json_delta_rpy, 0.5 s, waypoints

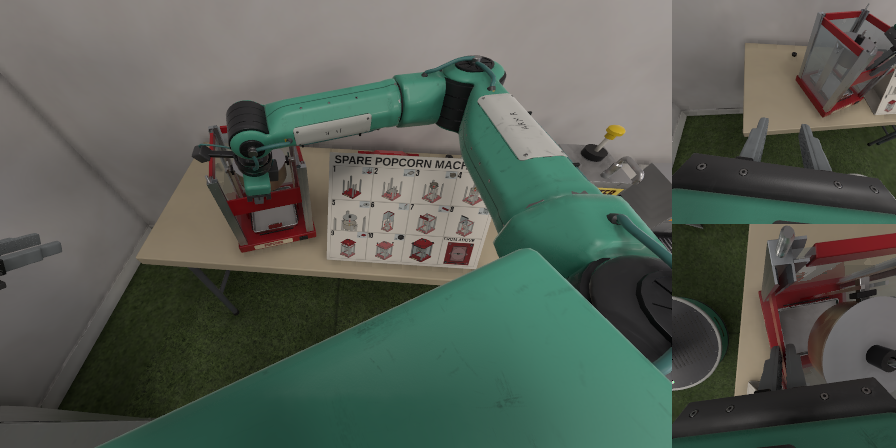R 578 -32 212, 23 10 -97, 97 -16 21, 7. L 544 338 289, 61 -55 -58, -67 -74 -1, 40. Base. Head -24 54. Camera 121 -28 680, 54 -24 -81, -41 -91 0

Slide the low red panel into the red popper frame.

{"right": {"position": {"x": -0.7, "y": -0.4, "z": -83.3}, "rotation": {"roll": -0.9, "pitch": -7.2, "yaw": 0.0}, "grip": 0.07}, "left": {"position": {"x": 0.4, "y": -0.2, "z": -0.2}, "rotation": {"roll": 0.1, "pitch": 0.0, "yaw": 0.0}}}
